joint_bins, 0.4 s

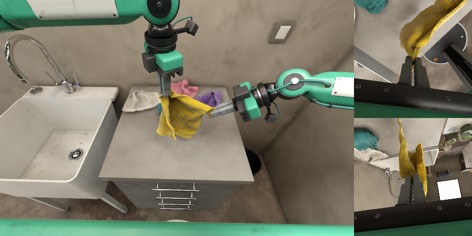R joints 114 62 -119 126 -43 31 -52, 470 -116 1105, 6 83 -56, -100 7 -1, 3. L joints 116 26 -94 109 115 -90 23, 473 40 1187, -1 0 -100, -85 -52 0, 6. Torso joints 668. Base. Camera 134 0 1456, 66 1 -75, 2 -100 0

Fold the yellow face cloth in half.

174 107 108 124 104 166 173 0 123 124 132 128 124 126 102 10 128 128 128 128
